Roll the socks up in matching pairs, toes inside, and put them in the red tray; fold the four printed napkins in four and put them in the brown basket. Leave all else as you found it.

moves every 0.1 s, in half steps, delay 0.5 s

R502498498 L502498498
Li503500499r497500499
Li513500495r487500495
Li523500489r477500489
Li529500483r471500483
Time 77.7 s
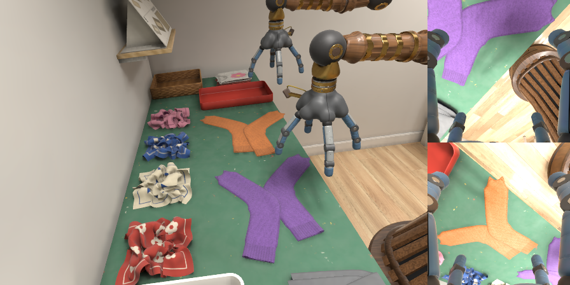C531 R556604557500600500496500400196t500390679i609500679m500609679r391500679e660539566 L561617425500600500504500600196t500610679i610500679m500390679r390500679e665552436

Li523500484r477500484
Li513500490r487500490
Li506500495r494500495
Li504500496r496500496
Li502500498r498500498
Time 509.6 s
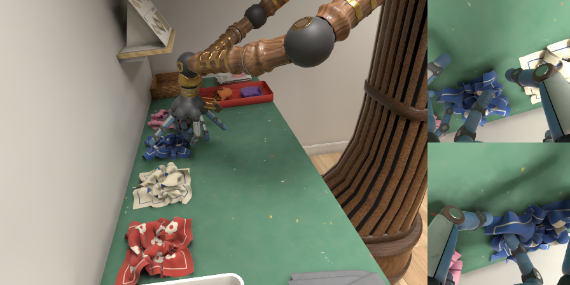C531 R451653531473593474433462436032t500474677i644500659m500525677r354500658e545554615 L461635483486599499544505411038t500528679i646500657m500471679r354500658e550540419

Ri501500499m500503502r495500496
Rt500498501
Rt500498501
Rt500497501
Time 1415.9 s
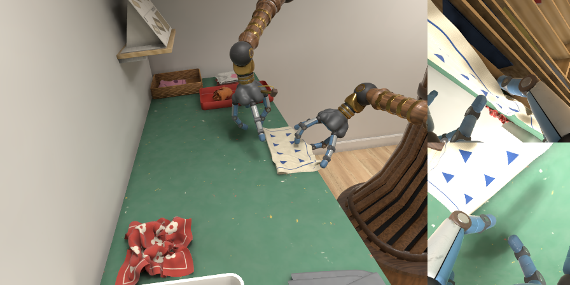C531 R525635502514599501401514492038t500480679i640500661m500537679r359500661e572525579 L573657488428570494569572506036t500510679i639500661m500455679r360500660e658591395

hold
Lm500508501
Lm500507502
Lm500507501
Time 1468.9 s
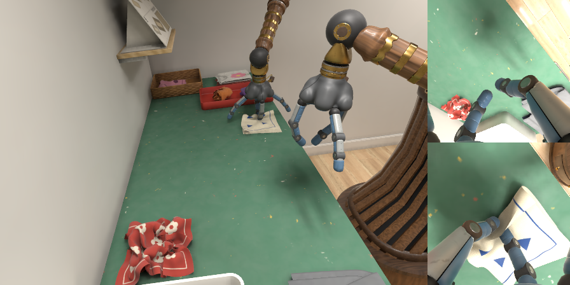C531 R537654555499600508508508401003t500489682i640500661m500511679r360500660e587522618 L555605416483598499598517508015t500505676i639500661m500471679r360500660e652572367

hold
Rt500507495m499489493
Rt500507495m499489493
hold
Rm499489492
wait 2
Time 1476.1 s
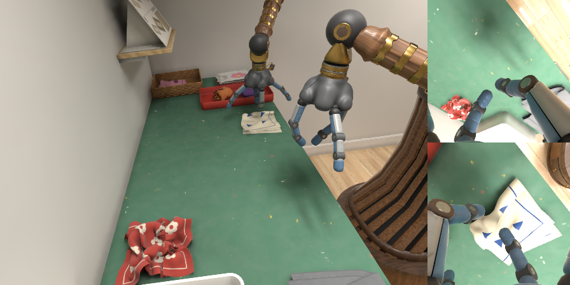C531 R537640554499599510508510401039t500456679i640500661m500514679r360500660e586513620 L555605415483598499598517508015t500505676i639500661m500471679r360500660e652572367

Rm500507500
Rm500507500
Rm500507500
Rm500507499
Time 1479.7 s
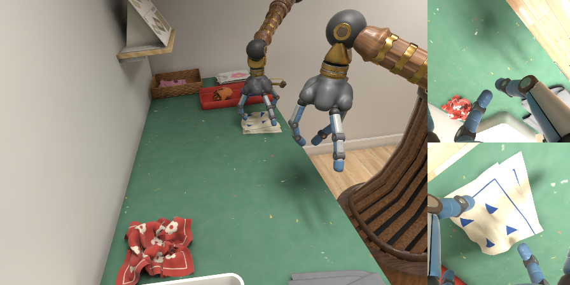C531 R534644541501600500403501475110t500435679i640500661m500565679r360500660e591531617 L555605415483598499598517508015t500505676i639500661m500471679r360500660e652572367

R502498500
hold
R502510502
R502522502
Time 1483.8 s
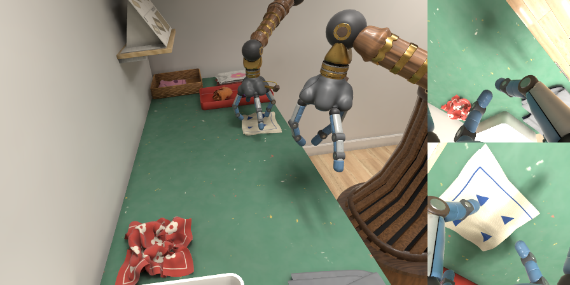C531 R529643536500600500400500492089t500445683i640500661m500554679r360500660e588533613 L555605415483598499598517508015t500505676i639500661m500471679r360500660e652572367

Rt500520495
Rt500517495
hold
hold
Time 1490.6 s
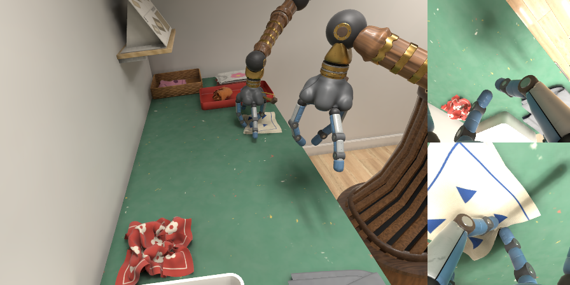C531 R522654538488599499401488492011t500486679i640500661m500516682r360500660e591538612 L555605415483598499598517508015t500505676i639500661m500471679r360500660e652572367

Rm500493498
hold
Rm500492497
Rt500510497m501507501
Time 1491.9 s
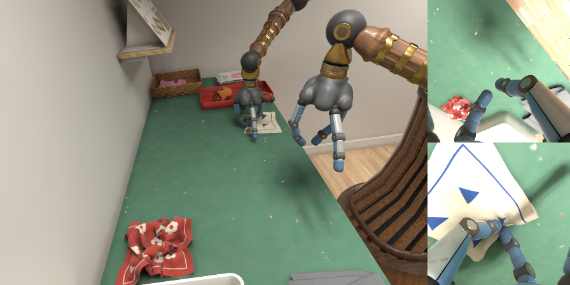C531 R522655538493600499401493492000t500493677i640500661m500512680r360500660e590538610 L555605415483598499598517508015t500505676i639500661m500471679r360500660e652572367

R502488500500500502500
R504478500
R506472502500500504500
R506472502500500504500e497484510
R506472500500500504500e497484508
R504472500e499486508
R504474500498500502500e501488508
R504474500498500504500
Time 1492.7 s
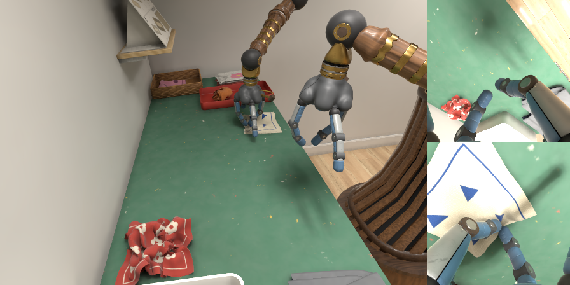C531 R523651538491600499401491492000t500493677i640500661m500511680r360500660e590537612 L555605415483598499598517508015t500505676i639500661m500471679r360500660e652572367

R504474502500500504500
R506474500
R504484500500500502500
hold
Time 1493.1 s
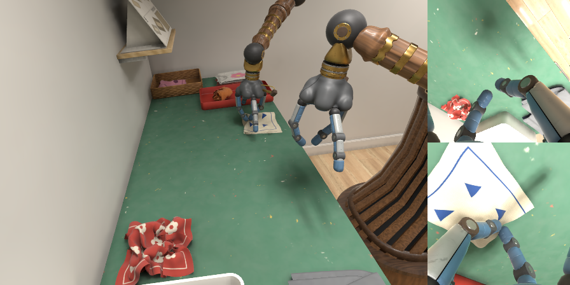C531 R523645538489599499401488492000t500493677i640500661m500511680r360500660e590533615 L555605415483598499598517508015t500505676i639500661m500471679r360500660e652572367

hold
R502498502
hold
hold
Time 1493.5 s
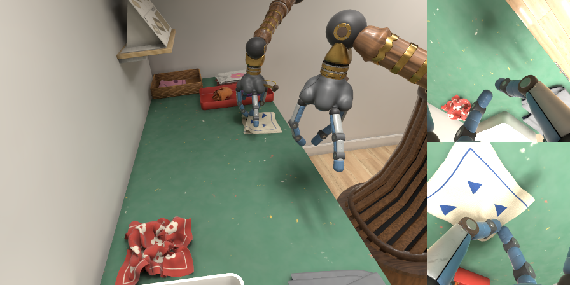C531 R524640538486599499401486492000t500492677i640500661m500511680r360500660e591531617 L555605415483598499598517508015t500505676i639500661m500471679r360500660e652572367

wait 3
R498508502
R494518502
R494522502
R494520502
R494520504
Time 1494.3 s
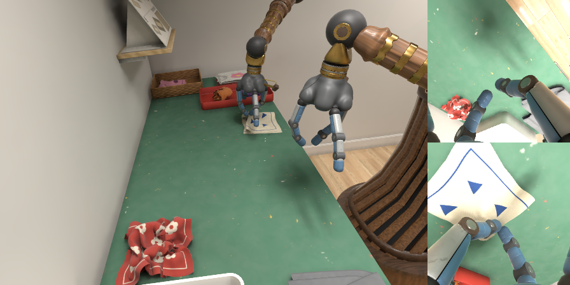C531 R524640538486599499401486492000t500492677i640500661m500511680r360500660e591531617 L555605415483598499598517508015t500505676i639500661m500471679r360500660e652572367

R494520504
R494520504e495508486
R494520502e493506486
R492520505
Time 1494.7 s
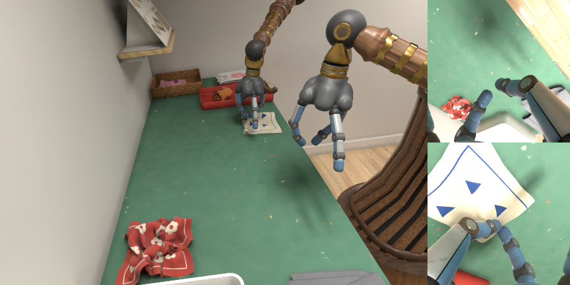C531 R522644539486599499401486492000t500492677i640500661m500511680r360500660e591534616 L555605415483598499598517508015t500505676i639500661m500471679r360500660e652572367

R494520504
hold
hold
R502498500
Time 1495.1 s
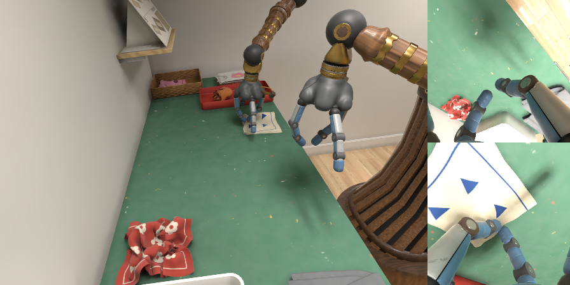C531 R521649540486599499401486492000t500492677i640500661m500511680r360500660e590536614 L555605415483598499598517508015t500505676i639500661m500471679r360500660e652572367

hold
hold
hold
Rt500495502m500507501
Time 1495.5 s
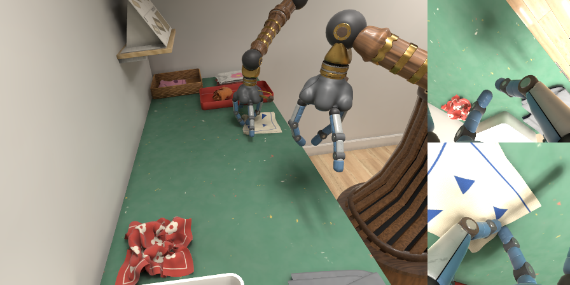C531 R519653540486599499401486492000t500492677i640500661m500511680r360500660e590537612 L555605415483598499598517508015t500505676i639500661m500471679r360500660e652572367

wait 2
Rm500507500
Rm500507501
Rm500507501
Rm500507500
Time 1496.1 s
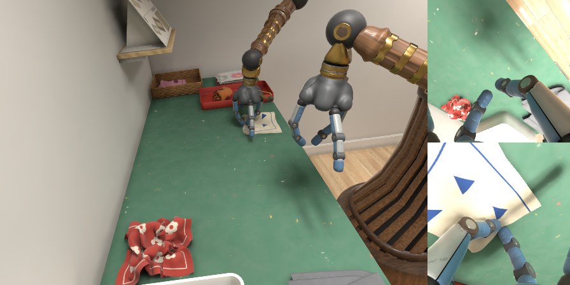C531 R519653540486599499401486492006t500489679i640500661m500515680r360500660e590537612 L555605415483598499598517508015t500505676i639500661m500471679r360500660e652572367

Rm500507500
Rm500507500
Rm500507500
Rm500507500
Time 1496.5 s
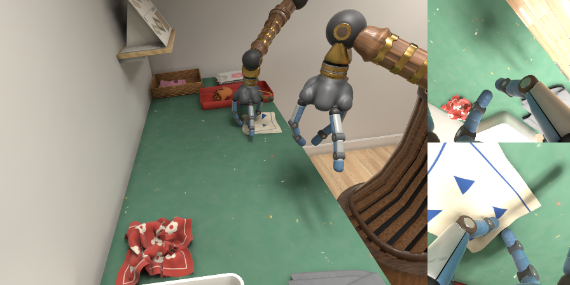C531 R519653540486599499401486492016t500487679i640500661m500523682r360500660e590537612 L555605415483598499598517508015t500505676i639500661m500471679r360500660e652572367

Rm500507499
Rm500507499
R502490500500500498500m500507499
R500482500m500507499
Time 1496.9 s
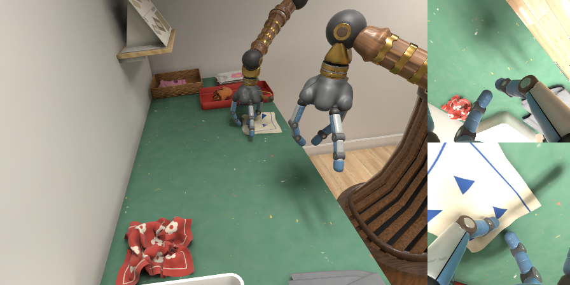C531 R519653540486599499401486492024t500487679i640500661m500531681r360500660e590537612 L555605415483598499598517508015t500505676i639500661m500471679r360500660e652572367

R500478500500500498500m500508499
R500478500500500496500m500509500
R500478500500500496500m500511500
R502482500502500496500m500511500
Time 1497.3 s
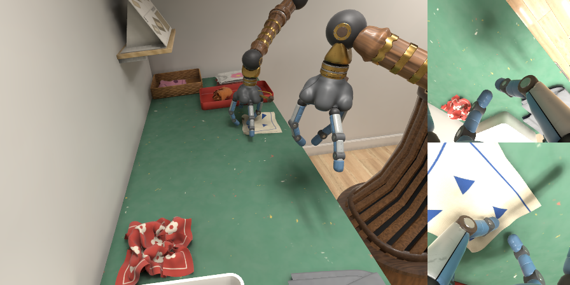C531 R519652540487599499401487492032t500487679i640500661m500539680r360500660e590537612 L555605415483598499598517508015t500505676i639500661m500471679r360500660e652572367

R514488501m500511500
R526496500500500498500m500512500e500496504
R530498502500500498500m500512500
R530498504500500498500m500511500
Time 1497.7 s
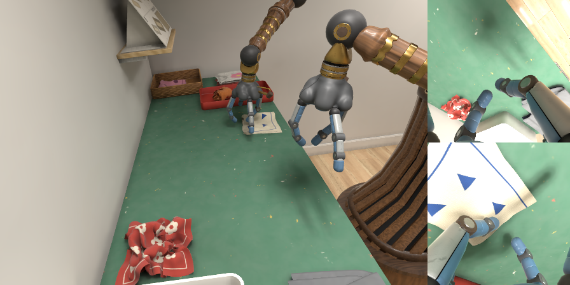C531 R519648540489599499401489492042t500487679i640500661m500549680r360500660e589535613 L555605415483598499598517508015t500505676i639500661m500471679r360500660e652572367

R528498504500500498500
R528502500500500496500
R518508501
R508516501
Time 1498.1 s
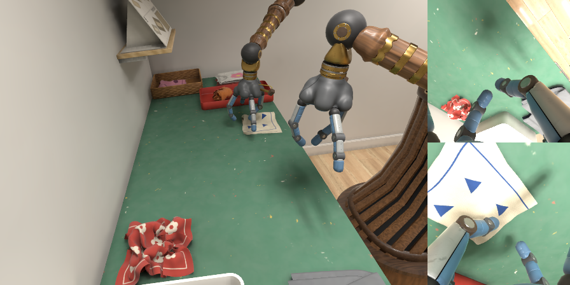C531 R523646540491600500401491492056t500487679i640500661m500563679r360500660e590533615 L555605415483598499598517508015t500505676i639500661m500471679r360500660e652572367

R502520502
R502520500
hold
R502502500
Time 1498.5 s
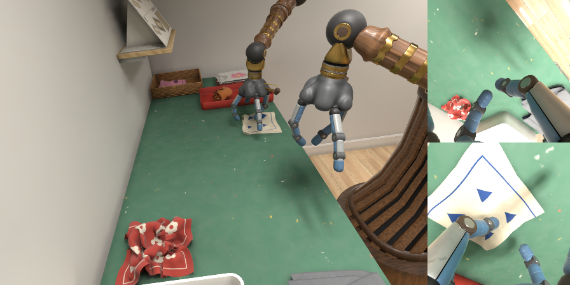C531 R528647540493600499401492492062t500487679i640500661m500569679r360500660e592535617 L555605415483598499598517508015t500505676i639500661m500471679r360500660e652572367

hold
hold
R500502500
R500506500
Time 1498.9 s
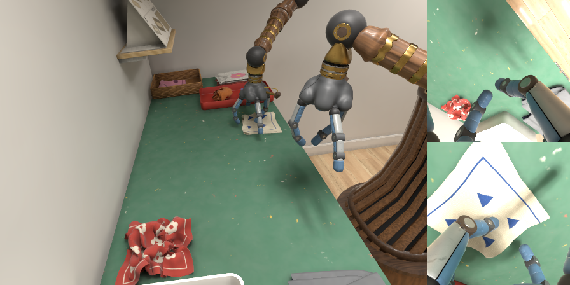C531 R528651540493600499401493492063t500487679i640500661m500569679r360500660e592537615 L555605415483598499598517508015t500505676i639500661m500471679r360500660e652572367

R502508500e493500488
R502508500
R502508500
R502508500500500498500
hold
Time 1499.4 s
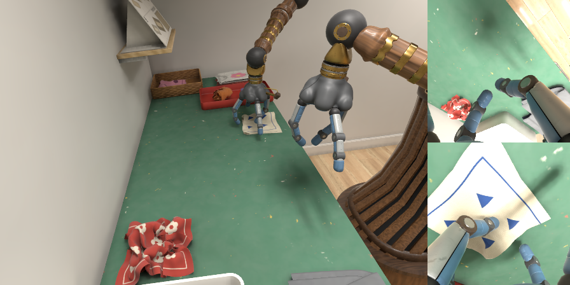C531 R528652540493600499401493492063t500487679i640500661m500569679r360500660e592537615 L555605415483598499598517508015t500505676i639500661m500471679r360500660e652572367

R502500500
hold
R502500500
Rm500486499
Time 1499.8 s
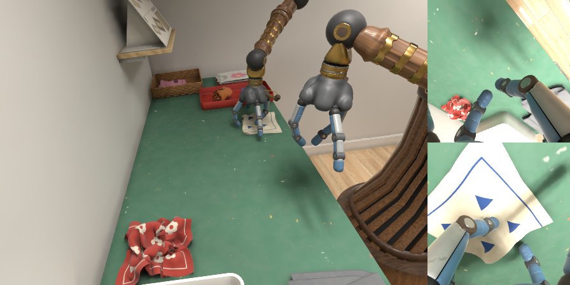C531 R528654540494600500401494492062t500488679i640500661m500569679r360500660e592538614 L555605415483598499598517508015t500505676i639500661m500471679r360500660e652572367

Rm500493503
Rm500493503
Rm500493503
Rm500493502
Rm500493502
Rm500493502
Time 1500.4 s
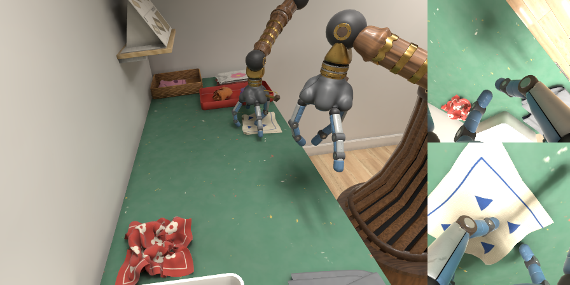C531 R528654540494600500400494492056t500488679i640500661m500563679r360500660e592538614 L555605415483598499598517508015t500505676i639500661m500471679r360500660e652572367

Rm500493502
Rm500493502
Rm500493501
Rm500493501
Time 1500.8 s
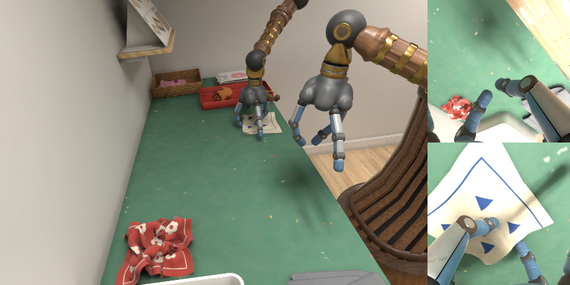C531 R528654540494600500400494492049t500488679i640500661m500556683r360500660e592538614 L555605415483598499598517508015t500505676i639500661m500471679r360500660e652572367

Rm500493501
Rm500493501
Rm500490500
hold
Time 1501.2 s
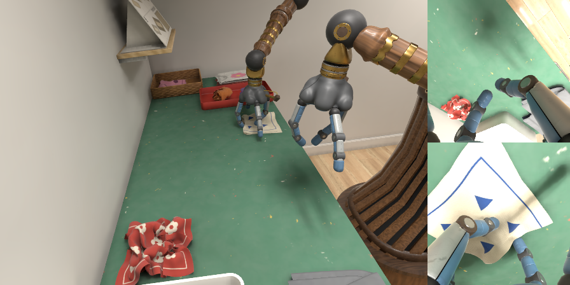C531 R528654540493600499401493492044t500488679i640500661m500551686r360500660e592538614 L555605415483598499598517508015t500505676i639500661m500471679r360500660e652572367

hold
hold
hold
hold
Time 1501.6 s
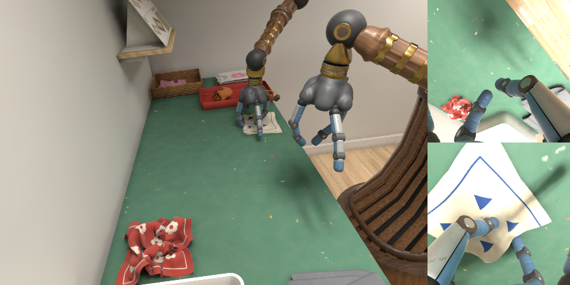C531 R528654540493600499401493492042t500488679i640500661m500549688r360500660e592538614 L555605415483598499598517508015t500505676i639500661m500471679r360500660e652572367

Rm500507499
hold
Rm500507499
Rm501507499
Rm501507499
Rm500507498
Rm500507498
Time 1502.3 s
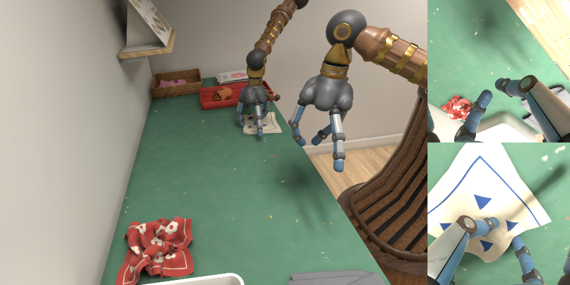C531 R528654540492600499401492492043t500488679i640500661m500550687r360500660e592538614 L555605415483598499598517508015t500505676i639500661m500471679r360500660e652572367

Rm500507498
Rm500505498
Rm500498498
Rm500494498
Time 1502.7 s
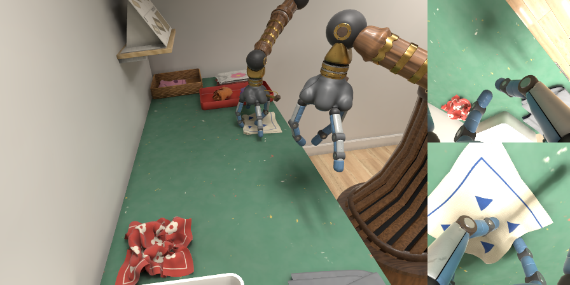C531 R528654540493600499401493492047t500488679i640500661m500554686r360500660e592538614 L555605415483598499598517508015t500505676i639500661m500471679r360500660e652572367

Rm500493498
Rm500494497
Rm500495497
R502502500
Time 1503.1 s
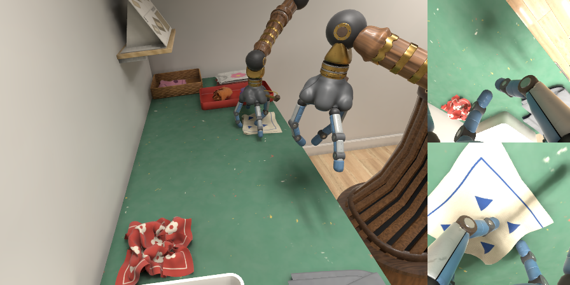C531 R528654540494600499401494492053t500488679i640500661m500560683r360500660e592538614 L555605415483598499598517508015t500505676i639500661m500471679r360500660e652572367

hold
R502502500500500502500
hold
R502502500
